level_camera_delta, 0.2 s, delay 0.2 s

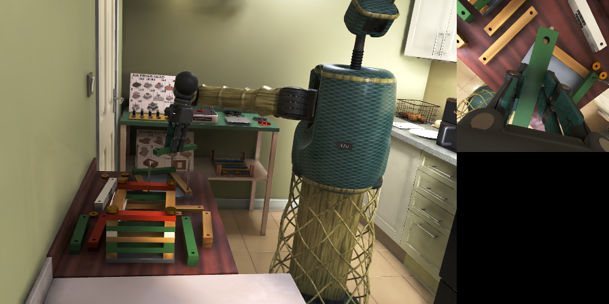R -164 420 1433, -13 98 -12, -67 0 74, 27. Base. Camera 626, 2 29 96, 100 -9 0

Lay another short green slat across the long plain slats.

R480500489500529501473 B500500500
